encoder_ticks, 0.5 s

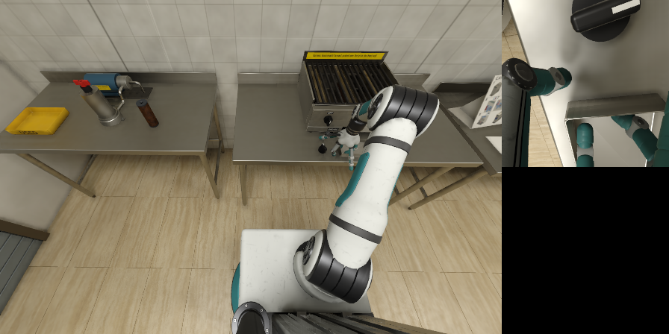R joints 26 52 82 0 46 35, 620 -271 22, 0 0 -100, 48 -87 0, 54, tips 0 -35 147, 113 -37 129, 20 29 147, -21 28 146, -113 -37 130. Torso joints 630. Base. Camera 13 185 803, 54 1 -84, 1 -100 0
2342,2636,2981,2047,2573,2449,54,0,-35,147,113,-37,129,20,29,147,-21,28,146,-113,-37,130,630,0,0,2048

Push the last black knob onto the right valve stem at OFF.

2312,2605,3018,2049,2568,2477,53,0,-35,147,114,-37,128,21,27,147,-21,28,146,-112,-36,130,630,0,0,2048
